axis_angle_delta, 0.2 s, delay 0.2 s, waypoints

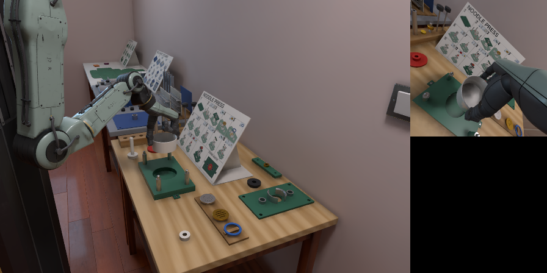R 298 290 939, 0 0 -100, 87 50 0, 64, tips 19 -1 149, 20 110 151, 8 54 76, -13 51 68. Base. Camera 391 -726 1397, 6 91 -40, 100 -5 3

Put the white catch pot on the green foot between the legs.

position: 0.0 0.0 -9.0; rotation: 0.10 0.01 1.00 3.1; gripper: 4.9; thumb: 0.0 1.4 0.1; index: 0.1 -1.4 0.1; middle: 0.0 -0.1 0.1; ring: 0.0 0.0 0.0
